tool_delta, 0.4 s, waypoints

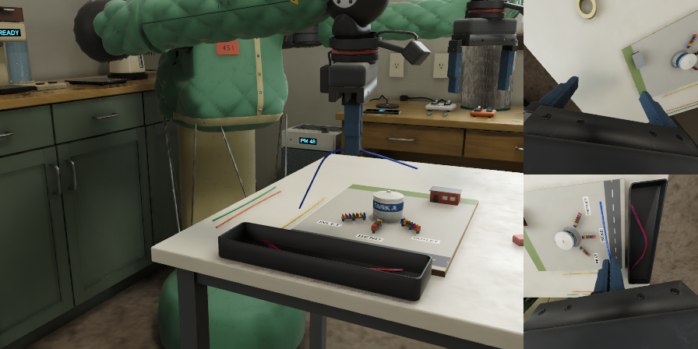R 129 149 723, 2 100 7, -35 7 -93, 2. L 413 88 987, 0 100 0, -93 0 -37, 110. Camera 1048, 0 25 97, 100 1 0

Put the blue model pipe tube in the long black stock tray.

R442596491491501517502 L500500500500500500500
